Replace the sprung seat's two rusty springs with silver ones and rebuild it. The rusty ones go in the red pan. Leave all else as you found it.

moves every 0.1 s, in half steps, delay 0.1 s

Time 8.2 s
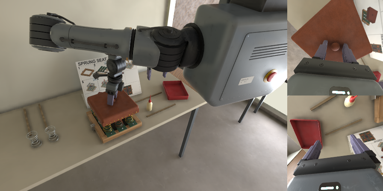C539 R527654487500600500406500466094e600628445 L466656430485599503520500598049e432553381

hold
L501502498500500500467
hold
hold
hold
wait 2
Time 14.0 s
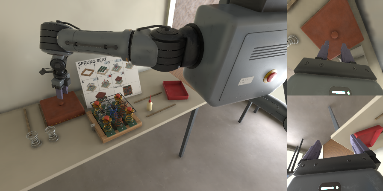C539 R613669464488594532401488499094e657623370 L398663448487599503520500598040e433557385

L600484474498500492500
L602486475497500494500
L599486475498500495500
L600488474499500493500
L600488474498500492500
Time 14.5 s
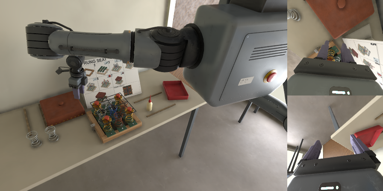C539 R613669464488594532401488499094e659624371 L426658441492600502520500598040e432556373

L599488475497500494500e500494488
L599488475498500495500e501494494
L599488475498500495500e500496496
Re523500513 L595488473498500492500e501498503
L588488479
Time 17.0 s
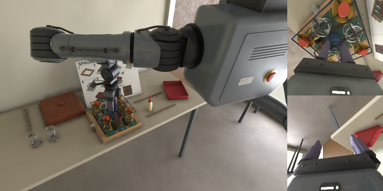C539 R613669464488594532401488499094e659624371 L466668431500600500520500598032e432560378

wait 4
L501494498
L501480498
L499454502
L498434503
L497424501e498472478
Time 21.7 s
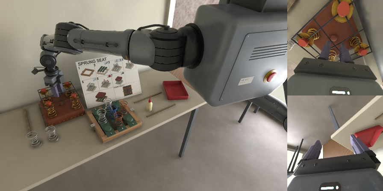C539 R613669464488594532401488499094e658624370 L388665450500600500520500598032e438564403

hold
hold
hold
hold
L500484500
L503466499500500500527
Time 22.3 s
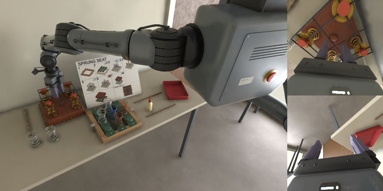C539 R613669464488594532401488499094e658624370 L389665450500600500520500598042e438564403

L515448497501500503500
L535444490502500505500
L563466483501502510500
L583490478504502514500
L596500476505500516500
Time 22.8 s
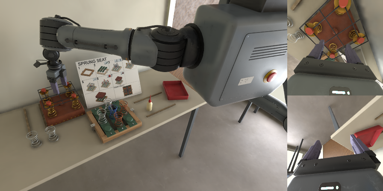C539 R613669464488594532401488499094e658624370 L399654448493600501521500598069e432555383

L599504475503500515500
L600506478503502515500
L599508475503502515500
L600508474503502515500
L599506475503502515500
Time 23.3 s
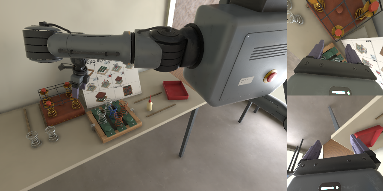C539 R613669464488594532401488499094e658624371 L426655441477597505521500598069e432557372

L599506475503502515500e501504523
L599506475505500516500e501500547
Re519500511 L594506475505500516500e505504569
Re523500513 L588506478504500514500e512504592
L571506485501500510500e518494595
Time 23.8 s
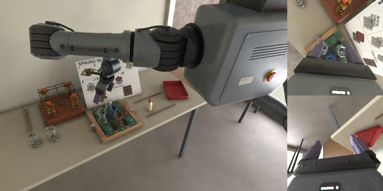C539 R613669464488594532401488499094e660624372 L453656434462592509523500597069e433558387

Re497500501 L543502490501500507500e518488577
Re515502513 L517500494e512490544
Re509500505
Re498498499
Re500498500
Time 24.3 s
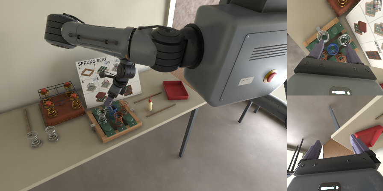C539 R613669464488594532401488499094e660624372 L461657432458590510523500597069e435556397

Re500498500
Re499498502
Re499500502
Re499498502
Re500498500
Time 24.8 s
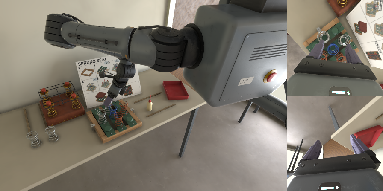C539 R613669464488594532401488499094e660624372 L461657432458590510523500597069e435556397

Re500498500
hold
B493496502
B480488504
B469482506
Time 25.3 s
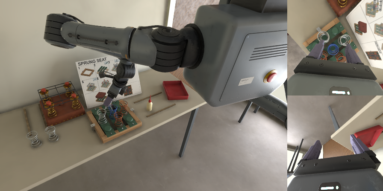C539 R614669464488594533401488498094e664624370 L462656430458590510522500598069e439556394

B465480507
B470483507
B483491504
hold
hold
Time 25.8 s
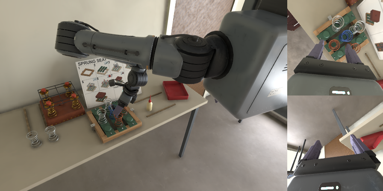C539 R626669452488594532401488496094e675624361 L475657416458590509520500598069e450556382

hold
hold
hold
hold
L500510500
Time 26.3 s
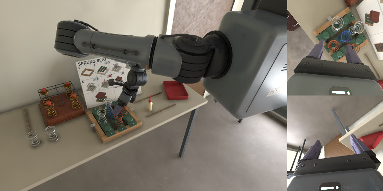C539 R625669454487594532401488496094e674624362 L474657417458590509520500598069e449556382

L501524498
L502538497
L501548498
L501546498
L500538500500502500460
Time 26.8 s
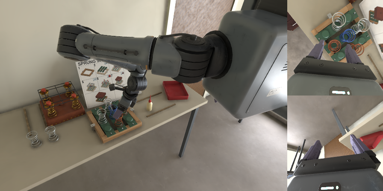C539 R625669453487594532401488496094e673624361 L474666417458590509520500598069e450562384

L500528500500500500460
L500518500500500500460
L500510500
L500502500500500500460
L500500500500500500460
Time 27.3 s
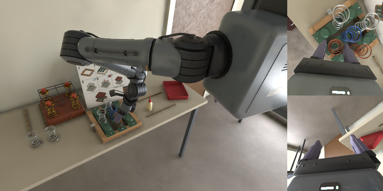C539 R625669453487594532401488496094e673624361 L474672417457590509521500598046e450564385

L500500500500500500490
L500500500500500500490
L500498500500500500490
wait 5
L500484500
L505468503
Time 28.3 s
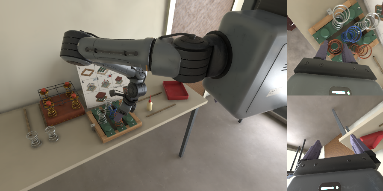C539 R625669453487594532401488496094e673624361 L474670417458590509521500598046e450563385

L533464515500508500500e511482537
Re510500506 L565468532500516500500e530486578
L588480541500520500500e559480619
L599492545500524500500e582470640
L599496545500524500500e599466638
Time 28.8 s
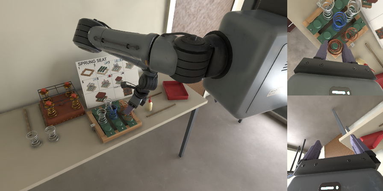C539 R625669453487594532401488496094e673624361 L492663425459590516535500593046e462558409

L601496546500524500500e612468620
L602496547500524500500e612476597
L602496547500524500500e610480577
L598496551500526500500e603480562
Re508500507 L593498558500526500500e587488542
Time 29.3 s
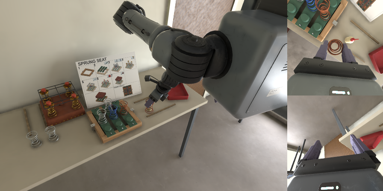C539 R625669454487594532401488496094e673624361 L520662439464590525556500583046e493551435

L587498568500526500500e567494528
Re507500504 L585498576499528497500
L574498584501528498500
L563500589500526500500
L556500594500526500500e521514508
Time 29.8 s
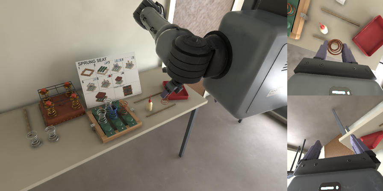C539 R625669453487594532401488496094e674624361 L542662460471590532575501566046e508551440

L548500599501526498500e515512506
L539502602501526498500e519506507
L535502605501526498500e525502508
L534502607503524499500
L532502606503524499500e524520507
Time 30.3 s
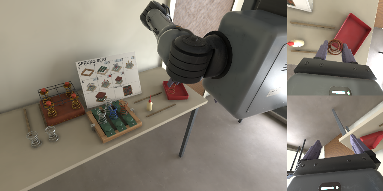C539 R625669453487594532401488496094e674624361 L553663489480590538589500545046e514553442

L531502605500524500500e524536503
L530506602500524500500e524544503
L528526589503522499500e528562500
L521548571503518499500e534578497
Re509500508 L510560538e526574492
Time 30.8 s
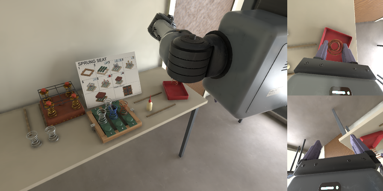C539 R625669454487594532401488496094e672623360 L562669515489590542597500526046e523568442

L501558510e517556491
Re509502505 L500546500e509538493
L495530497e503526495
Re507500504 L498514499500500500500e500516496
L500504500
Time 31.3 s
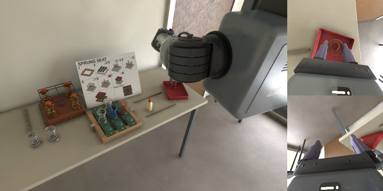C539 R625669453487594532401488496094e675624362 L562679516489590542597500525046e526578441

hold
hold
L498502499500500500523
hold
hold
hold
